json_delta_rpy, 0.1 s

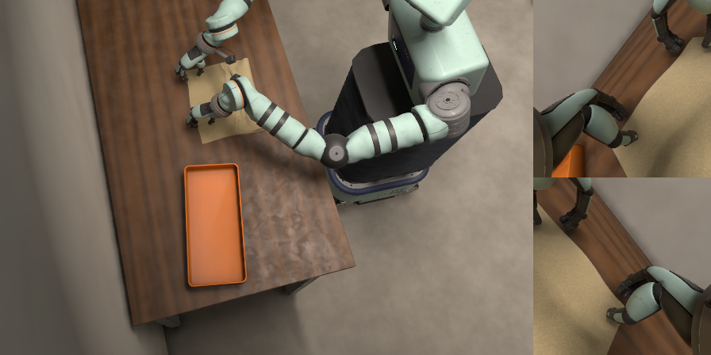R 733 -126 23, 0 0 -100, 99 14 0, 28, tips 12 19 105, 18 60 106, 3 60 105. L 732 34 23, -1 -1 -100, -99 14 0, 28, tips 13 -19 104, 18 -59 105, 4 -60 105. Base. Camera 812 644 1234, -17 -31 -93, -97 24 9

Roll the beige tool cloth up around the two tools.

{"right": {"position": {"x": -0.2, "y": 0.0, "z": -3.4}, "grip": 0.35}, "left": {"position": {"x": -0.3, "y": -0.1, "z": -3.4}, "grip": 0.35}}
